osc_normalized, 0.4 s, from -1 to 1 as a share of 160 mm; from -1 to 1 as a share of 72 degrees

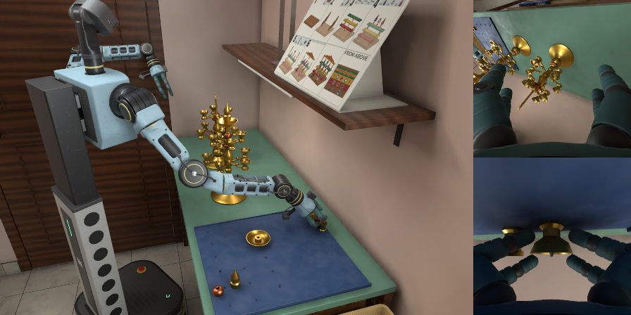R 494 -691 23, 57 -45 -69, 62 79 0, 35, tips 19 -26 110, 19 25 110, -19 26 110, -19 -25 110. L 460 199 335, -2 -59 -81, 56 66 -50, 112, tips 19 66 131, 19 -66 131, -19 -66 131, -19 66 131. Base. Camera -424 -1176 782, 63 63 -45, 71 -71 -1

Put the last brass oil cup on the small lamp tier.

[-0.004, 0.005, -0.002, 0.000, 0.000, 0.000, 0.44, 0.000, 0.030, -0.010, 0.000, -0.021, -0.008, 0.000, -0.029, -0.008, 0.000, 0.021, -0.008, 0.000, 0.000, 0.000, 0.000, 0.000, 0.000, -1.00, 0.000, 0.000, 0.000, 0.000, 0.000, 0.000, 0.000, 0.000, 0.000, 0.000, 0.000, 0.000, 0.000, 0.000, 0.000]
